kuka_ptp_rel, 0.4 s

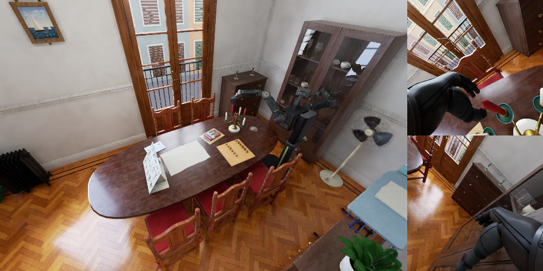R joints 59 134 -67 90 -43 61 133, 215 -645 342, 0 0 -100, 100 0 0, 81, tips 13 -10 103, 18 89 104, 3 90 105, -11 90 102, -24 88 86. L joints 129 -1 130 66 -117 -53 -49, 631 414 369, -5 1 -100, -99 -11 5, 32, tips 13 -17 105, 20 -62 106, 5 -62 105, -8 -34 56, -18 -33 50. Torso joints 705. Base. Camera -795 1778 1497, 63 -41 -66, -52 -85 3

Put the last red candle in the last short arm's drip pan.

R: PTP_REL {A1 0.05, A2 0.10, A3 0.03, A4 0.01, A5 0.04, A6 0.09, A7 -0.03}
L: PTP_REL {A1 13.85, A2 -0.64, A3 1.94, A4 13.59, A5 -6.87, A6 0.72, A7 -5.32}
L: GRIP(31.9)
